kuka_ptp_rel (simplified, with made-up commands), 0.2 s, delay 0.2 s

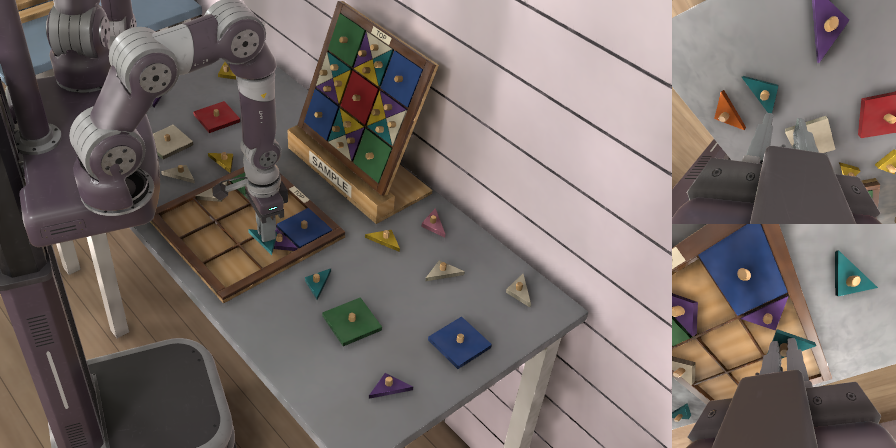R joints -11 33 41 106 3 0 3, 342 -133 77, 0 0 -100, 10 -100 0, 13. L joints 66 27 49 112 -5 -7 19, 157 399 77, 1 -1 -100, 98 -19 1, 32. Torso joints 823. Base. Camera 29 -1441 1389, 24 68 -69, 95 -33 1

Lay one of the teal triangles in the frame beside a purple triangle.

R: PTP_REL {A1 -0.42, A2 1.13, A3 1.94, A4 -1.85, A5 0.58, A6 -1.25, A7 -0.16}
R: GRIP(0.0)
L: PTP_REL {A1 1.40, A2 5.39, A3 -3.96, A4 0.66, A5 -1.48, A6 -1.66, A7 0.75}
SET_torso({t1 2.1})
